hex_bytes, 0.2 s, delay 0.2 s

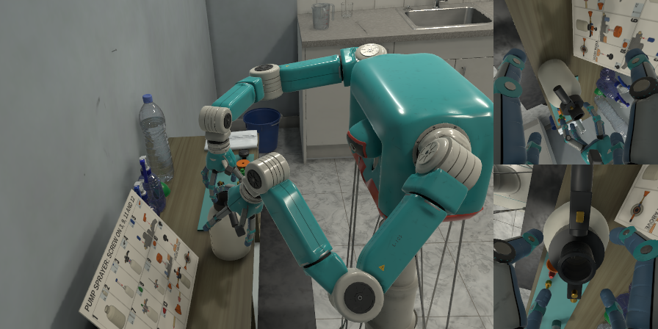R -123 759 1095, 1 100 -3, -89 2 45, 91, tips 0 -52 122, 54 0 123, 0 52 123, -52 0 123. L -88 692 882, -41 81 42, -79 -9 -61, 126, tips 0 72 123, 72 0 124, 0 -73 124, -73 0 123. Base. Camera 981, -4 53 85, 100 8 0

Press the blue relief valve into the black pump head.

69E87D7F7643A2C88745D800800800800800800800800800800800800800800800800800800000800800800800800800800800800800800800800800800
